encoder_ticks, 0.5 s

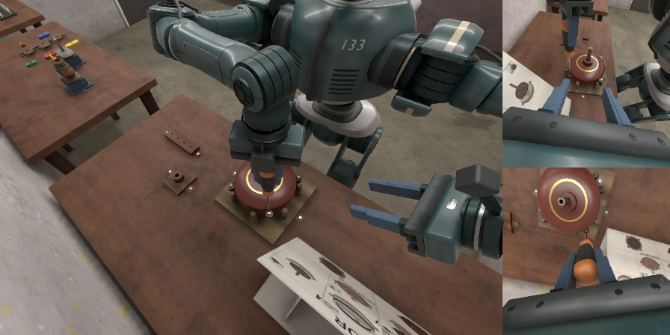R joints 108 2 -87 79 -73 97 -129, 421 69 249, 1 0 -100, -47 88 0, 29. L joints 105 83 -93 112 -33 73 -70, 369 235 272, -1 -84 -54, -100 6 -7, 54. Torso joints 379. Base. Camera 604 220 623, -39 -41 -82, -64 77 -8
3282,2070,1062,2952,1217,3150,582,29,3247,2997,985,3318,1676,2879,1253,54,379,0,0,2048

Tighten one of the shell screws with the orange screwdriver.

3302,2071,1024,2956,1240,3121,1065,0,3247,2996,985,3317,1676,2880,1253,54,379,0,0,2048
